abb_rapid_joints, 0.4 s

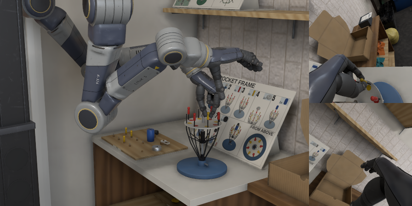R joints -74 15 135 137 45 -78 -46, 380 -360 377, 57 -10 -82, 81 -14 58, 96, tips 15 -12 123, 21 106 124, 4 106 125, -13 107 122, -28 104 102. L joints -6 46 -49 68 41 -64 -14, 506 -137 220, 0 0 -100, -46 89 0, 0, tips 15 -38 124, 16 -55 125, 7 -45 63, -10 -42 56, -22 -41 51. Torso joints 716. Base. Camera -487 -1110 597, 60 76 -24, 78 -62 0
T_ROB_R: MoveAbsJ [-73.7,14.6,135.2,137.2,45.0,-78.4,-46.0], vmax, fine, tool0;
T_ROB_R: g_MoveTo 96.0;
T_ROB_R: Set_thumb [15.0,-12.0,123.1];
T_ROB_R: Set_index [21.1,105.7,124.2];
T_ROB_R: Set_middle [4.0,106.3,125.3];
T_ROB_R: Set_ring [-12.5,106.7,121.6];
T_ROB_R: Set_little [-28.1,104.4,102.2];
T_ROB_L: MoveAbsJ [-5.7,45.9,-48.5,67.6,41.3,-63.6,-13.6], vmax, fine, tool0;
T_ROB_L: g_MoveTo 0.0;
T_ROB_L: Set_thumb [15.0,-37.8,123.7];
T_ROB_L: Set_index [16.2,-55.3,125.1];
T_ROB_L: Set_middle [6.7,-45.2,63.5];
T_ROB_L: Set_ring [-10.3,-42.0,56.1];
T_ROB_L: Set_little [-21.7,-41.1,51.0];
Set_torso [715.8];
Set_base [0.0,0.0,0.0];

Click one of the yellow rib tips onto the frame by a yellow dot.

T_ROB_R: MoveAbsJ [-73.7,14.6,135.1,137.1,45.0,-78.4,-45.8], vmax, fine, tool0;
T_ROB_L: MoveAbsJ [-5.5,45.6,-48.6,67.4,41.3,-63.3,-14.0], vmax, fine, tool0;
T_ROB_L: Set_thumb [16.2,-49.9,118.8];
T_ROB_L: Set_index [18.0,-43.0,119.9];
T_ROB_L: Set_middle [6.7,-45.1,63.3];
T_ROB_L: Set_ring [-10.6,-42.2,55.9];
T_ROB_L: Set_little [-21.2,-40.9,51.4];
Set_base [-0.1,-0.1,0.0];
